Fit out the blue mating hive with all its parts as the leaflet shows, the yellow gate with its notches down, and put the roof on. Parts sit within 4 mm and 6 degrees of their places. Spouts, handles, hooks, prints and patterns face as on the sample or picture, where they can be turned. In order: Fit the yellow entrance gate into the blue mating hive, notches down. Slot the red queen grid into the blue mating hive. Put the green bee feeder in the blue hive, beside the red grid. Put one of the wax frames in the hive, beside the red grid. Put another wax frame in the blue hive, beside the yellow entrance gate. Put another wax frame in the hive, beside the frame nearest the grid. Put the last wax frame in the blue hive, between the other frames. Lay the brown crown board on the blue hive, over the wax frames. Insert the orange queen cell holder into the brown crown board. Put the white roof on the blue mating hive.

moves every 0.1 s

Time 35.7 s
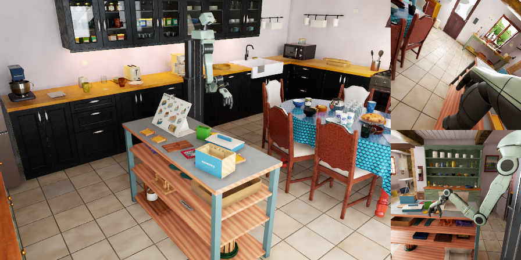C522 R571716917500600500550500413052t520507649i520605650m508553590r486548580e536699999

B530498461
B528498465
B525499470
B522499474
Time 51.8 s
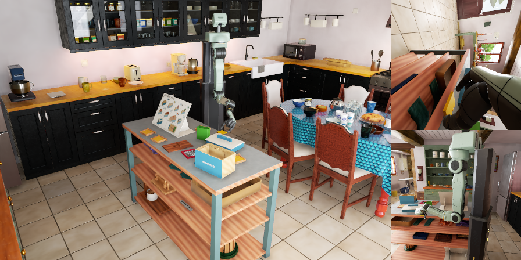C522 R560744840438565455559500419048t520510649i519602650m508552589r487548580e554705972

R495509497500500500500t500499500i500499500m500500501r500500501
R497505499t500504500i500496500m500500499r500500499
Rt500499500i500502500m500500501r500500501
hold
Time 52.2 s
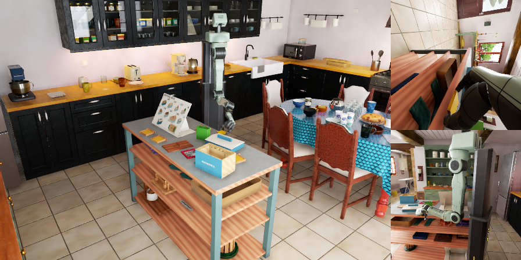C522 R558747839438564455559500419044t520512649i519599650m508552589r487548579e554705972

Rt500499500
Rt500502500i500498500
Rt500505500i500495500
Ri500495500
Rt500505500i500495500
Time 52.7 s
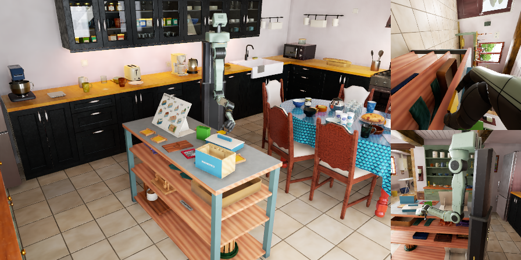C522 R558747839438564455559500419040t520515649i519596650m508552589r487548580e554705972

Rt499504500i500495500
Rt499500500i500499500
Rt500506499i501494499m500500499r500500499
Rt501512499i501488499m500500496r500500496
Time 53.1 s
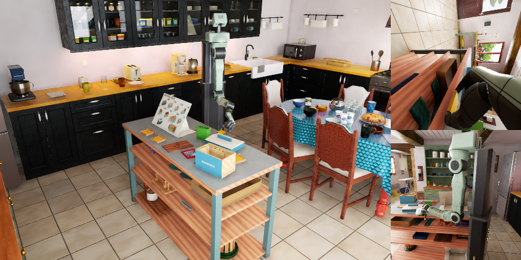C522 R558747839438565455559500419037t519517649i520593650m508552589r487548579e554705972

Rt502517498i502484498
Rm500500496r500500496
Rt501518497i502483497m500500496r500500497
Rm500500496r500500497
